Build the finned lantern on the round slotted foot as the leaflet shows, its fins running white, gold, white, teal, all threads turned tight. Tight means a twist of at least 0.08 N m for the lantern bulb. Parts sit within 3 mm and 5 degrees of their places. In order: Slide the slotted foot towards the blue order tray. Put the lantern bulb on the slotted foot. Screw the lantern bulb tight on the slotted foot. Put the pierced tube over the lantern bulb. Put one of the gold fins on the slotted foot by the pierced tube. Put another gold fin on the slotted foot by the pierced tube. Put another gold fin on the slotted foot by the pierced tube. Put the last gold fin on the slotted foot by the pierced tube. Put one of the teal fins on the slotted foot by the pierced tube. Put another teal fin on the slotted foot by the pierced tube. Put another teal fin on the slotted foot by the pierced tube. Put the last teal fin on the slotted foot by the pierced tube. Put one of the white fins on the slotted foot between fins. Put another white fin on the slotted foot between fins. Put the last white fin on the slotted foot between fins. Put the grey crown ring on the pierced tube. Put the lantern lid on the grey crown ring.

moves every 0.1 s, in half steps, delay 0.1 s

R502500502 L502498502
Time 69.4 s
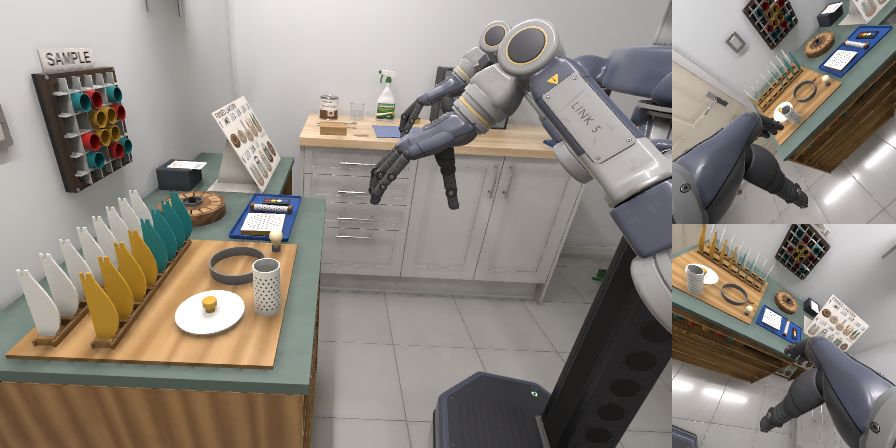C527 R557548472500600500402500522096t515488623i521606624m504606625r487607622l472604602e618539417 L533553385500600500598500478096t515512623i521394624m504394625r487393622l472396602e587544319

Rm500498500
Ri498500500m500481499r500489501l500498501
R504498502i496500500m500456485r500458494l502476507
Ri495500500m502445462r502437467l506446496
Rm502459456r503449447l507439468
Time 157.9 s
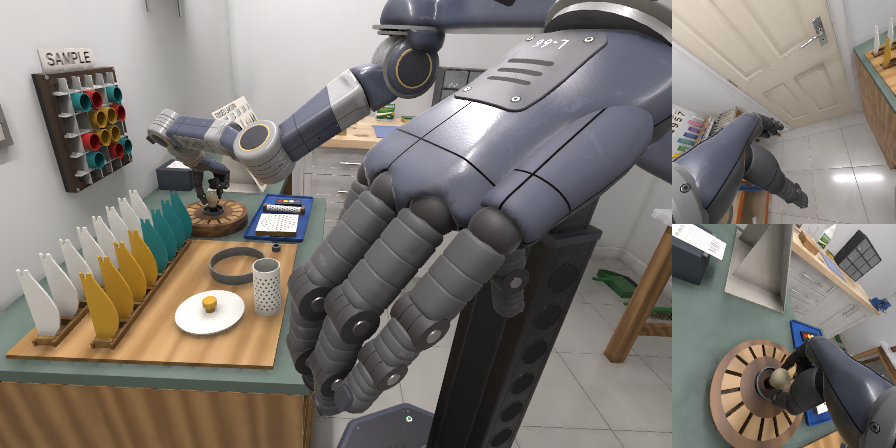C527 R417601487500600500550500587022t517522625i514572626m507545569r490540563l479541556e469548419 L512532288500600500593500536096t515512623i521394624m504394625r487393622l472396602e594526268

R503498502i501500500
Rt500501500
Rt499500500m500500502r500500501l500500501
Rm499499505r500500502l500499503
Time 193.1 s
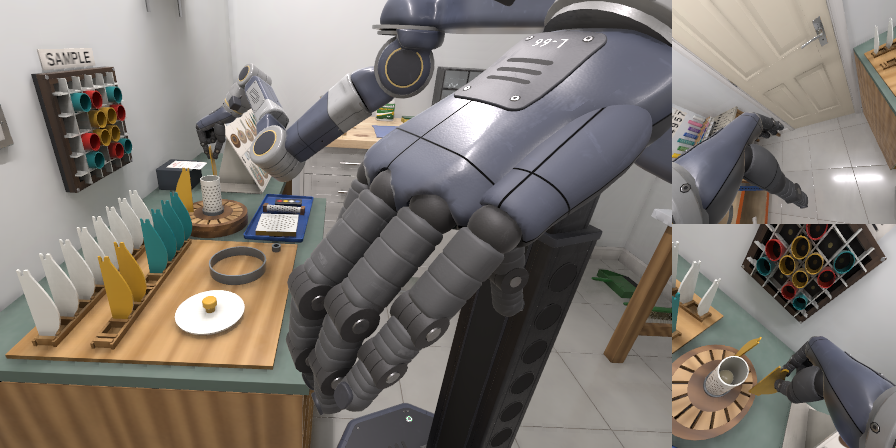C527 R416578504493600507400493495000t515540624i516553626m506545563r490543556l478542551e473556440 L513532288500600500593500536096t515512623i521394624m504394625r487393622l472396602e594526268

R503510499
hold
hold
hold
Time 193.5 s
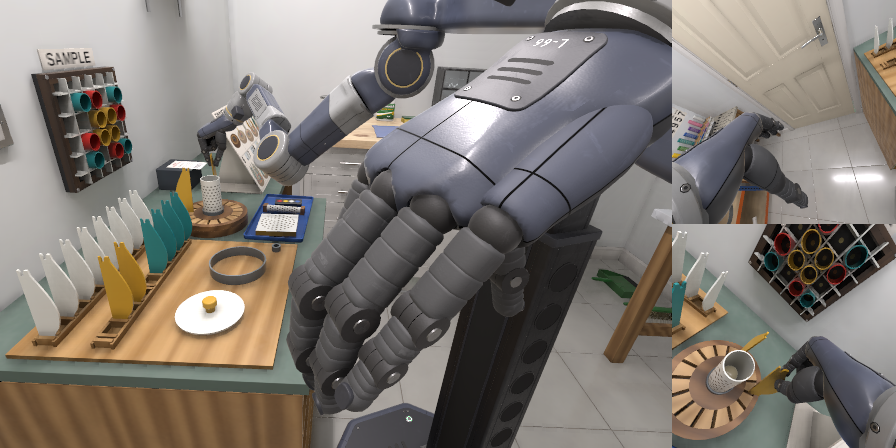C527 R416581504492599507400493494000t515540624i516553626m506545563r490543556l478542551e474557440 L513532288500600500593500536096t515512623i521394624m504394625r487393622l472396602e594526268

R503500499
R505504499501502503500
R505508499500504504500
R504508498500506504500e504504486
R504508498
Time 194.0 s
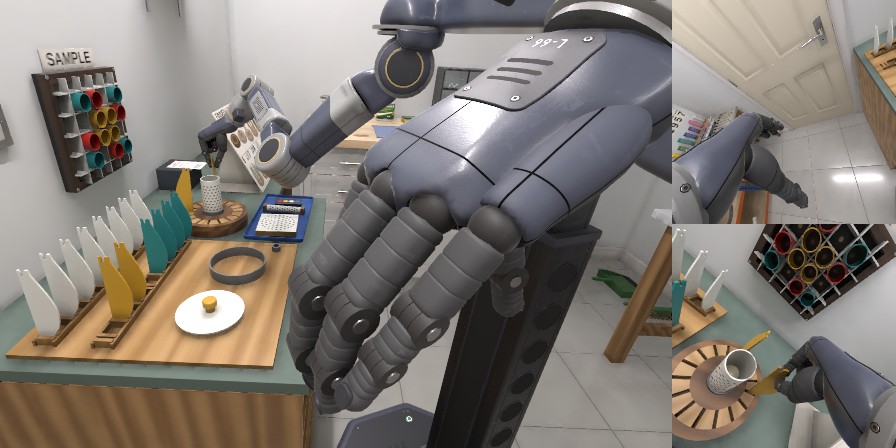C527 R416582503491599507400491497000t515540624i516553626m506545563r490543556l478542551e475558438 L513532288500600500593500536096t515512623i521394624m504394625r487393622l472396602e594526268

R503508499
R503508499
R501506498
R503502495
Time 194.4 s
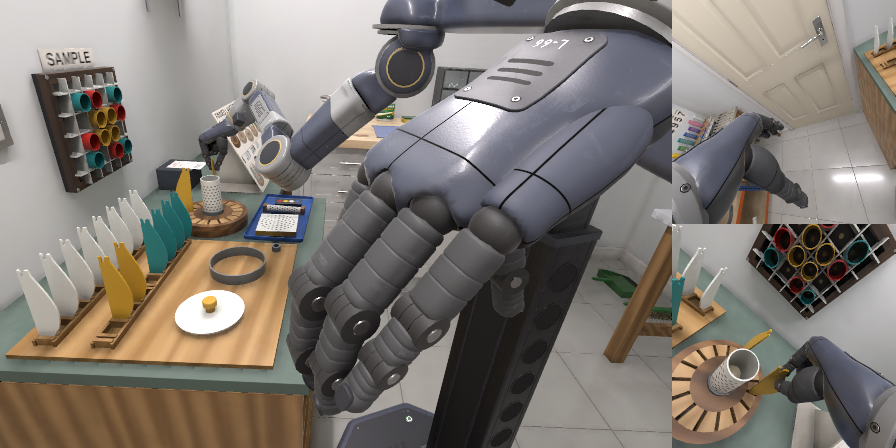C527 R416584503490599507401490498000t515540624i516553626m506545563r490543556l478542551e476559437 L513532288500600500593500536096t515512623i521394624m504394625r487393622l472396602e595526268

R503500495497500501500
R501502503493500500500
R501502510491500499500
R501502514489500498500t503509497i502490496
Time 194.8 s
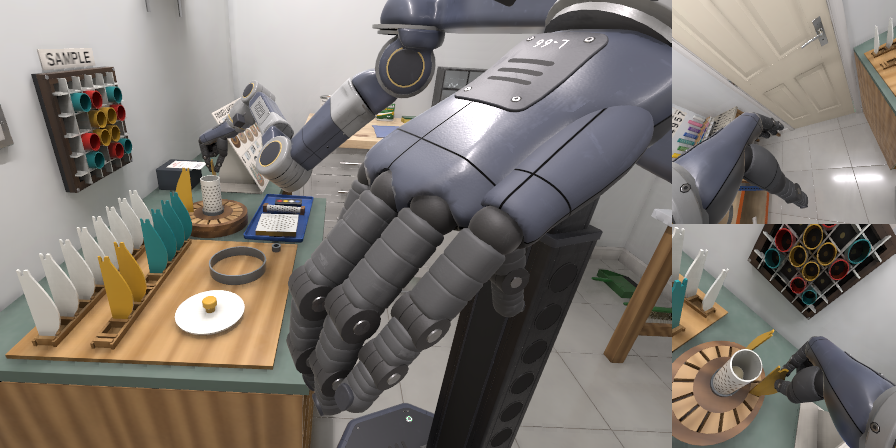C527 R416585502490599505401490498000t515540624i516553626m506545563r490543556l478542551e476559437 L513532288500600500593500536096t515512623i521394624m504394625r487393622l472396602e595526268

R501504514489500498500
R500504512491500499500
R501504510491500499500
R501504510491500499500
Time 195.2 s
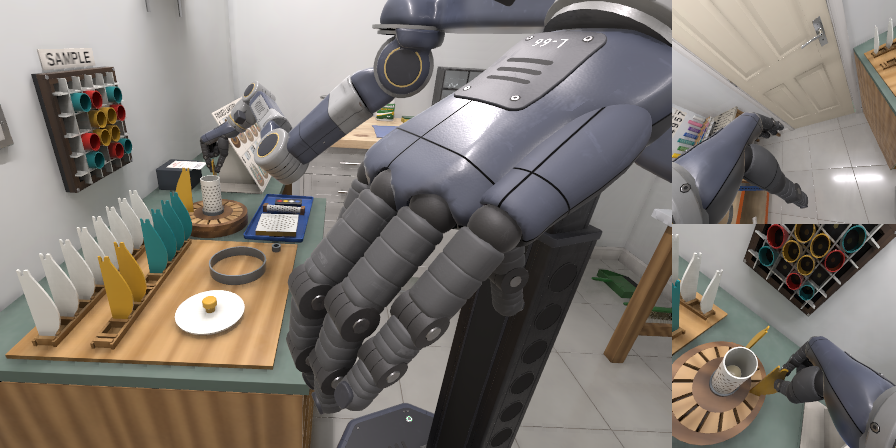C527 R416586505491600496400491499000t515540624i517553626m506545563r490543556l478542551e473556443 L513532288500600500593500536096t515512623i521394624m504394625r487393622l472396602e595526268

R501506510
R502508508497500501500
R502510504497500501500
R501508503
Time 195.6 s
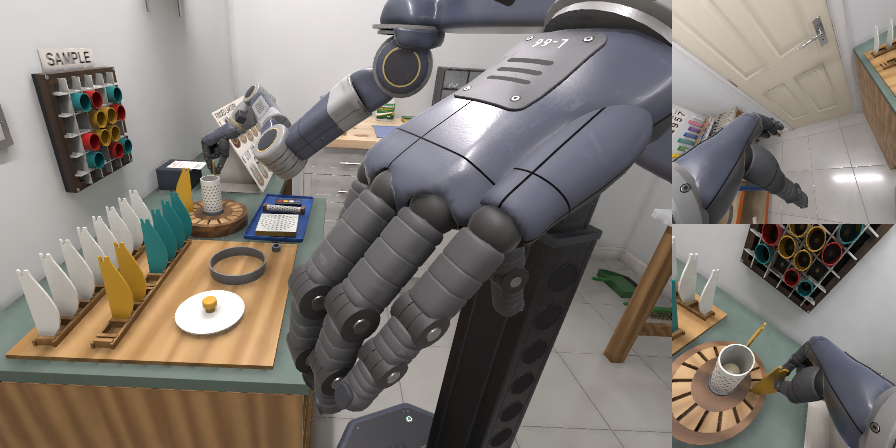C527 R416588507491599492400491499000t516540624i517553626m506545563r490543556l478542551e473555445 L513532288500600500593500536096t515512623i521394624m504394625r487393622l472396602e595526268

R502504501498500499500
hold
hold
hold
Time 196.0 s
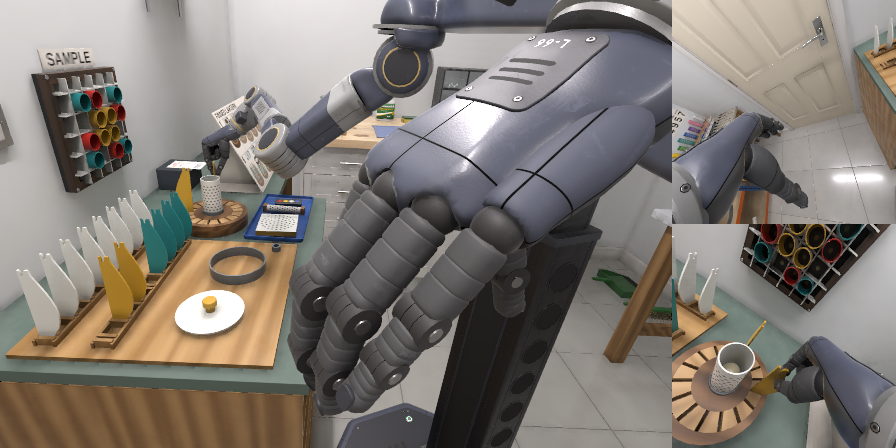C527 R416588507492599491400492499000t516540624i517554626m506545563r490543556l478542551e473555446 L513532288500600500593500536096t515512623i521394624m504394625r487393622l472396602e594526268

Rt501504499i501495499
R502502501t500499500i500499500
Rt500498500i500501500
Rt500497500i499503499
Rt500497500i499504500
Rt500493500i499508500m500500502r500499502l500499501
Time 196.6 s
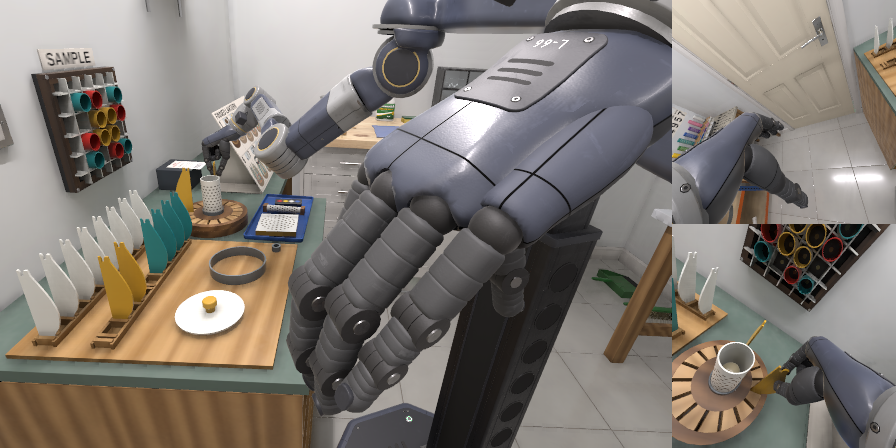C527 R416589507492599491400492499000t515537625i517555625m506545563r490543556l478542551e473555446 L513532288500600500593500536096t515512623i521394624m504394625r487393622l472396602e594526268

Rt500495500m500498506r501497503l501497503
Rm500499504r500499505l501498505
Rm500499507r500499503
Rm500500505r500501505
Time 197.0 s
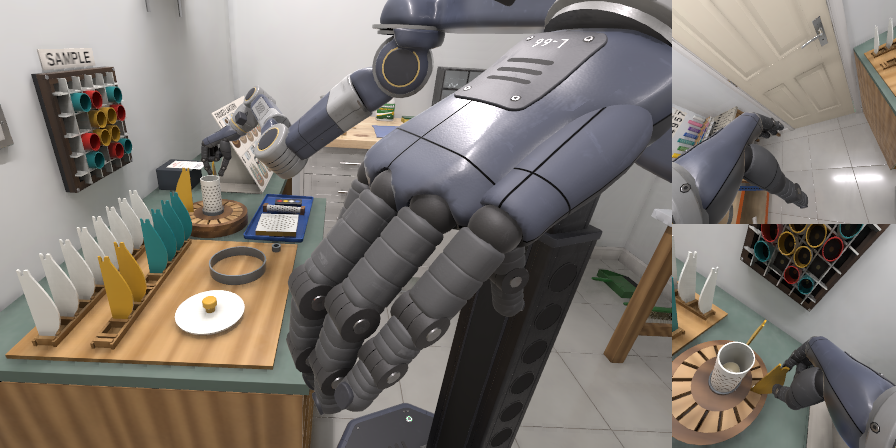C527 R416589507492599491400492499006t515532625i516562626m506544568r490541560l479539555e473555446 L513532288500600500593500536096t515512623i521394624m504394625r487393622l472396602e595526268

Rm500500505r500499505l500500502
hold
Rm500500502r500500502l500500502
R502496501r500500501
